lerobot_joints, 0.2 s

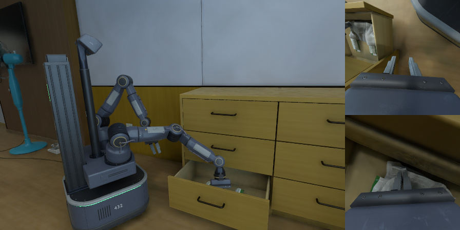R joints 13 93 -75 46 -136 -54 85, 503 -553 156, -20 -32 -93, -82 58 -2, 4. L joints -47 51 -10 118 3 6 62, 352 -85 342, 16 -30 -94, -41 85 -34, 36. Torso joints 15. Camera -258 -1247 921, 53 81 -24, 83 -56 -5
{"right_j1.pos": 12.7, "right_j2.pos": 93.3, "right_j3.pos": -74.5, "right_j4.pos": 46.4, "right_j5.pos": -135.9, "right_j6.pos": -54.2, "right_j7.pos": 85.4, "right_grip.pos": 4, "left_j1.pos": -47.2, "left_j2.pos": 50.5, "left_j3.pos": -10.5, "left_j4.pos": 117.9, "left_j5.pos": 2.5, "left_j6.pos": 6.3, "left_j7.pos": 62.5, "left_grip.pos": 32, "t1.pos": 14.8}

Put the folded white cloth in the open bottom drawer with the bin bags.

{"right_j1.pos": 15.0, "right_j2.pos": 95.5, "right_j3.pos": -75.8, "right_j4.pos": 41.8, "right_j5.pos": -136.7, "right_j6.pos": -54.8, "right_j7.pos": 87.5, "right_grip.pos": 0, "left_j1.pos": -47.2, "left_j2.pos": 50.5, "left_j3.pos": -10.5, "left_j4.pos": 117.9, "left_j5.pos": 2.5, "left_j6.pos": 6.3, "left_j7.pos": 62.5, "left_grip.pos": 33, "t1.pos": 14.7}
